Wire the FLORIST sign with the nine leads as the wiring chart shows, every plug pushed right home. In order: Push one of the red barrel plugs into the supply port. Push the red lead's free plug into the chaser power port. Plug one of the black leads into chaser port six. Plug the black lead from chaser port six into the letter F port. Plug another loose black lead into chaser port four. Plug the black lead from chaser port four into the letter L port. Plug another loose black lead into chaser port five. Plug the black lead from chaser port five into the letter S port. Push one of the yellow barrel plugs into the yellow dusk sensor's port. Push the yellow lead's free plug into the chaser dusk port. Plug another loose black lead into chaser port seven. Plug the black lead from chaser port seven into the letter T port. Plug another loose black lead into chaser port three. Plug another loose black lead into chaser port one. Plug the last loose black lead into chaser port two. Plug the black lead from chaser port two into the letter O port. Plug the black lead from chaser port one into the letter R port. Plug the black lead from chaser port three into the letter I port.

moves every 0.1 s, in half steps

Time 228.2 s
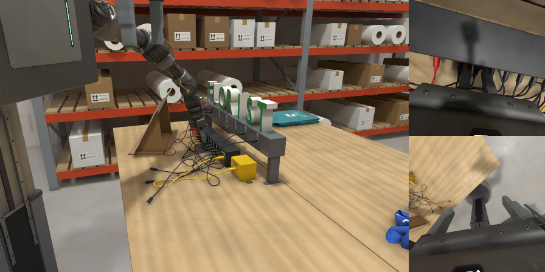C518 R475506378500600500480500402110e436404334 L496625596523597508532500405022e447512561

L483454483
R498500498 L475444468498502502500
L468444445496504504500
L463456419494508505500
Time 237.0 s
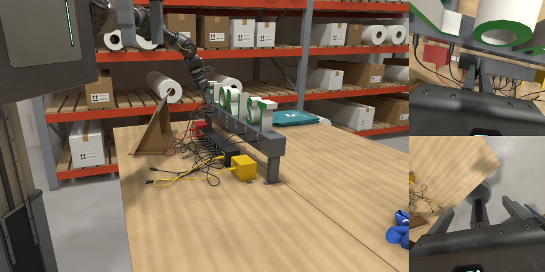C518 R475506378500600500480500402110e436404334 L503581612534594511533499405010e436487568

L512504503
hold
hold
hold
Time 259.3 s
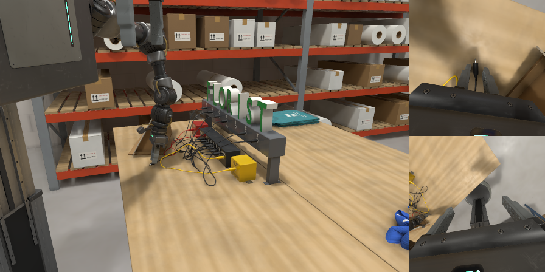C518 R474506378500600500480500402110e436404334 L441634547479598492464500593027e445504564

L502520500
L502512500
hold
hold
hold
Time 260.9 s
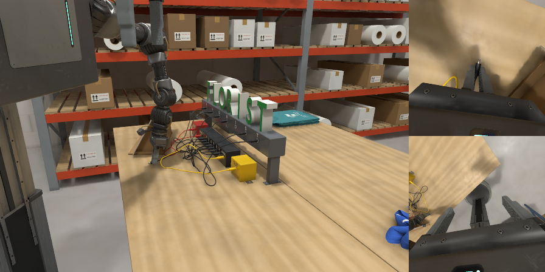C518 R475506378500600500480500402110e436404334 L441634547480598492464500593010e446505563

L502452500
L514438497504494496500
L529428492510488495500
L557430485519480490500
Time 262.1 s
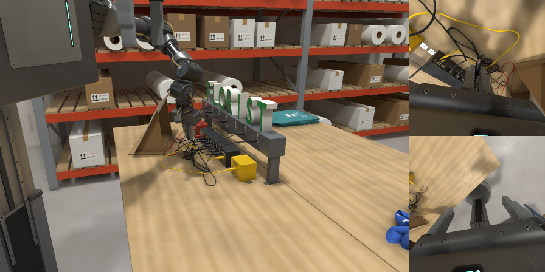C518 R475506378500600500480500402110e436404334 L484601540510595530410496543010e452498562

L529466537502428474500
L516468547496424474500
L510470551494424473500
L508470551494422473500
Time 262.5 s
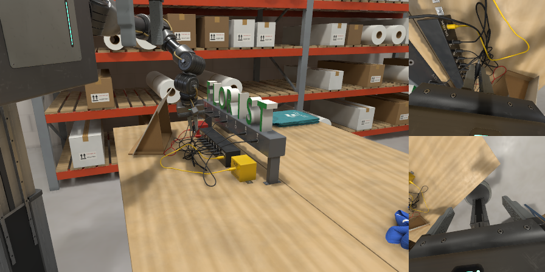C518 R474506378500600500480500402110e436404334 L487595550510594533401514492010e449495564

L508470549494422473500
L508470551494420473500
L508470551494418471500
L508470551494418471500
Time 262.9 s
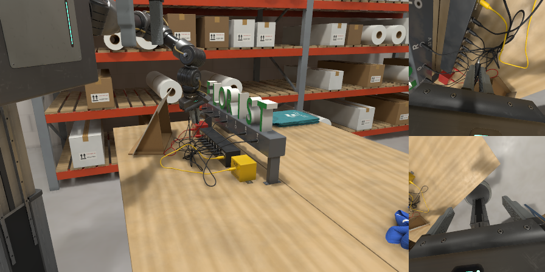C518 R475506378500600500480500402110e436404334 L489589560509593535424529441010e443491566

L508470551494418471500
L508470551494416471500
L510470549495414469500
L521472538491418467500
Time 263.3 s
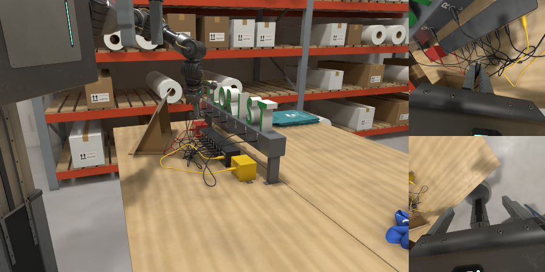C518 R474506378500600500480500402110e436404334 L491583569508593536476537410010e439488568

L536476521485426465500
L558480497475436462500
L578484476467448457500
L593492464463464459500
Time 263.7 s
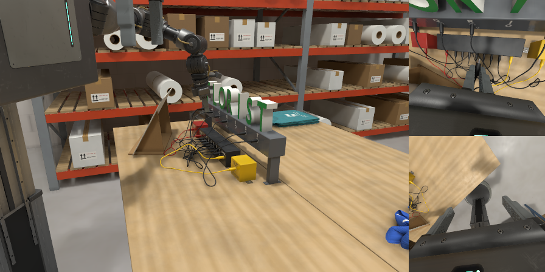C518 R474506378500600500480500402110e436404334 L500580569517595527519523405010e437487568

L599498462467478463500
L588504475476490474500
L569508490485496485500
L546510500
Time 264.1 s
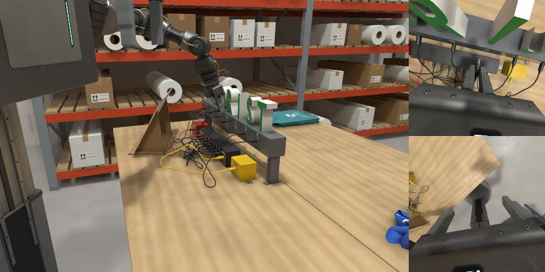C518 R474506378500600500480500402110e436404334 L519581564533594512532501405011e441489567

L528508502
L512502503500500498500
hold
hold
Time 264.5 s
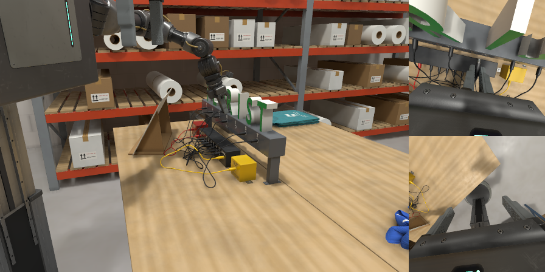C518 R475506378500600500480500402110e436404334 L521582565534593512532500405011e443490566

hold
hold
hold
L502508496500500502500
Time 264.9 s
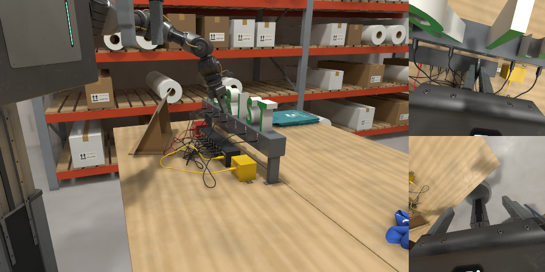C518 R475506378500600500480500402110e436404334 L521582565534593512532500405011e443490566

L502514494
L503528490498500506500
L505538488497500508500
L507548485497500510500
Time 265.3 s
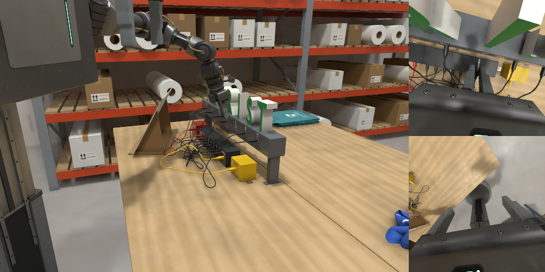C518 R474506378500600500480500402110e436404334 L522588563530595510532500405011e447492565

L507550485497500508500
L509548487498500506500
L509540491500500506500
L510528497
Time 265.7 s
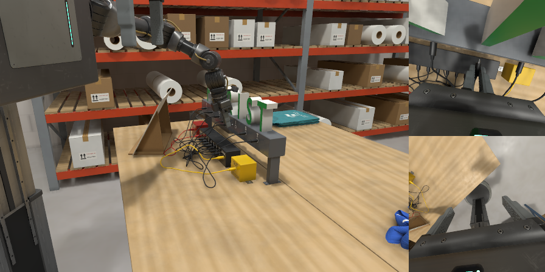C518 R474506378500600500480500402110e436404334 L524597561526596509532500405011e453497562

L510518501
L512512503
L512506505
L514502505
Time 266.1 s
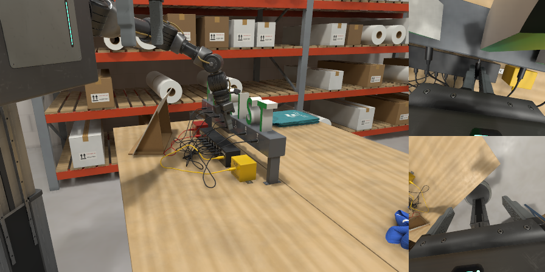C518 R474506378500600500480500402110e436404334 L526599562525596509532500405011e456499560

L516500503
L516498503
L520500506
L523504508
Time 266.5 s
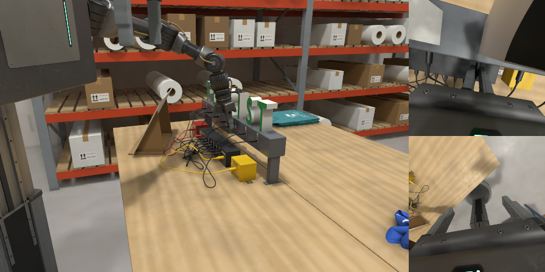C518 R474506378500600500480500402110e436404334 L528598562525596509532500405011e458500559

L523504508500500498500
L524504506
L523504508
hold
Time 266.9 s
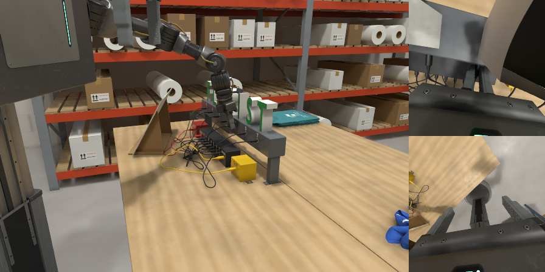C518 R473506378500600500480500402110e436404334 L529599562525597509532500405011e460501558

L520504506
hold
hold
hold
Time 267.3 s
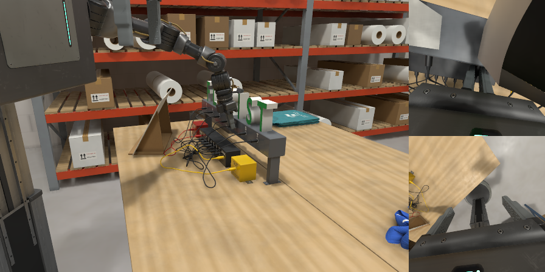C518 R474506378500600500480500402110e436404334 L529599562524597509532501405011e460501558

L512504503
L506504500500500498512
hold
L504502500
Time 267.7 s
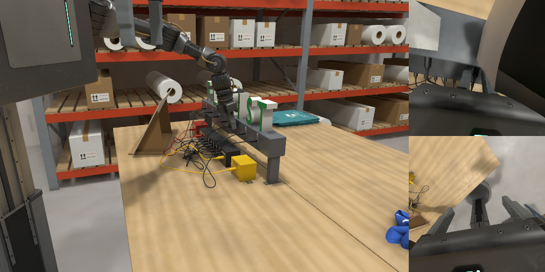C518 R474506378500600500480500402110e436404334 L530599562525596509532500405023e459501558

hold
hold
hold
hold
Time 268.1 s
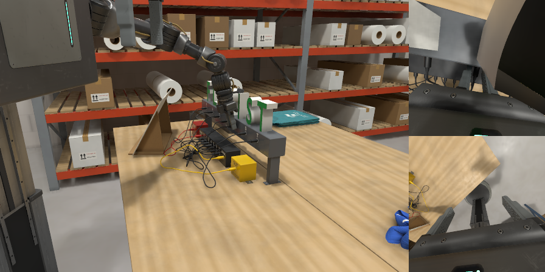C518 R474506378500600500480500402110e436404334 L530599562525596509532500405023e459501558

hold
hold
hold
L498494500
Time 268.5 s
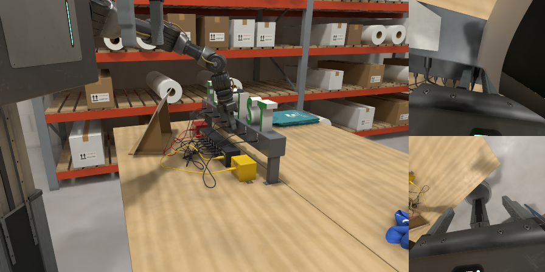C518 R475506378500600500480500402110e436404334 L530599563525596509532500405023e459501559

L494486498
L486470495
L477458492
L459448487
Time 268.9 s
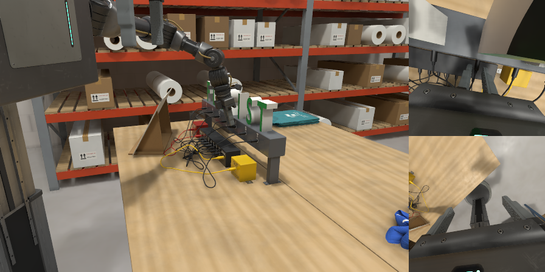C518 R475506378500600500480500402110e436404334 L527594562525596509532500405023e456498561

L440448479
L420454473
L404466468498498500500
L387482463
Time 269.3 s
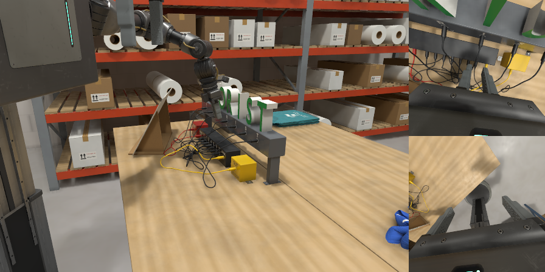C518 R474506378500600500480500402110e436404334 L510584556526596509532500405023e443490566

L379494458498500502540
L387500461498500502540
L402500466498500502540e443472511
L428502474498500502540e455482506
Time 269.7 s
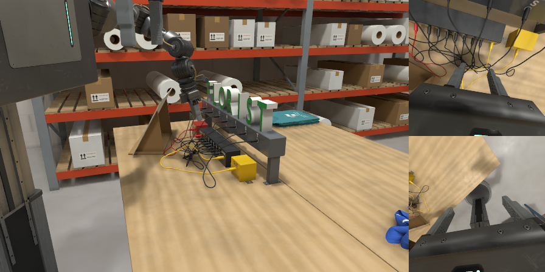C518 R474506378500600500480500402110e436404334 L489584549525596509532500405057e429483570

L453500482498500500530
L477502492
L490502497
hold
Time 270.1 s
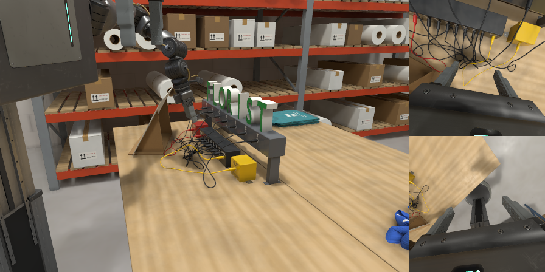C518 R474506378500600500480500402110e436404334 L485584547525596508533499405080e425481570

hold
hold
hold
hold
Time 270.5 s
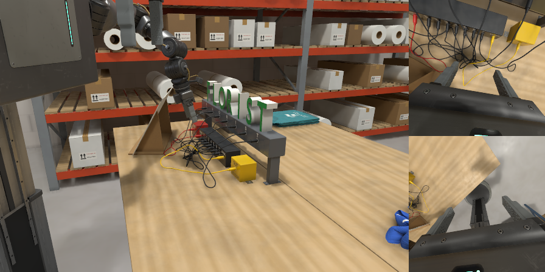C518 R474506378500600500480500402110e436404334 L485584547525596508533499405080e425481570

hold
hold
hold
hold
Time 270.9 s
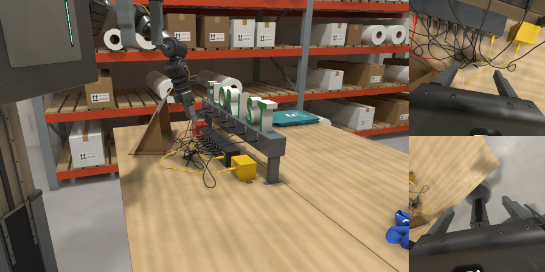C518 R474506378500600500480500402110e436404334 L485584547525596508533499405080e425481570

done
